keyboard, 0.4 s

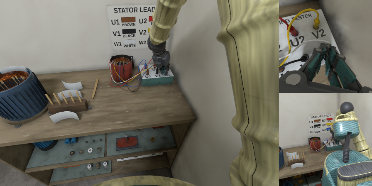R 156 449 686, 33 88 34, 85 -12 -51, 12. Camera 547, 0 68 73, 100 0 0

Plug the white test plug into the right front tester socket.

> r12 i3 j4 z11
